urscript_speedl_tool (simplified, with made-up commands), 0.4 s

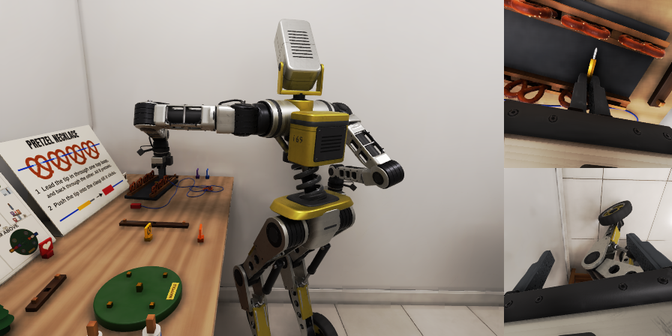R 398 547 1194, 2 100 1, 27 0 -96, 110. L -379 403 1158, 0 100 0, 5 0 100, 6. Base. Camera 1208, 1 27 96, 100 -4 0

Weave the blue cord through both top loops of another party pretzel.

right: speedl(in_tool([0.000, 0.000, 0.000, 0.00, 0.00, 0.00]), a=5)
right: rq_move(0)
left: speedl(in_tool([0.014, 0.004, -0.037, 0.00, 0.00, -0.92]), a=5)
left: rq_move(255)
set_base([0.000, 0.000, 0.000])
